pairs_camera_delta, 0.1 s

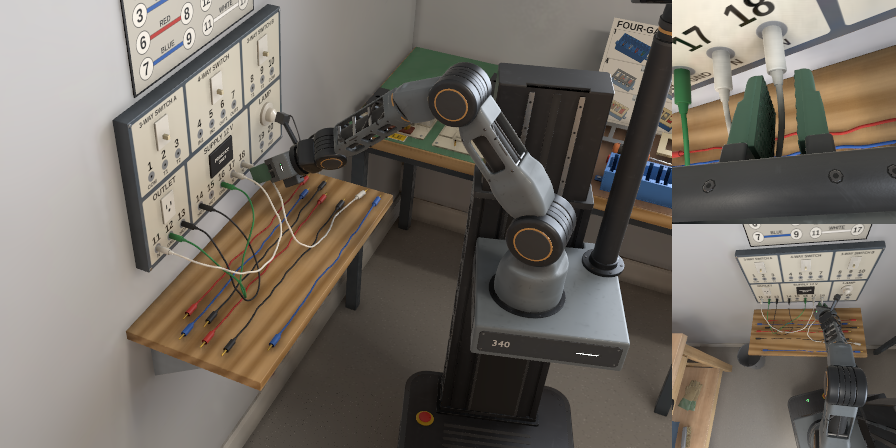R -169 -113 1866, -84 25 48, 42 -27 87, 18. Base. Camera 1213, 3 -79 -62

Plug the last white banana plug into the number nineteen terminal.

position x=+7 y=-2 z=-5 rotation rx=+0.0 ry=+0.0 rz=-0.1
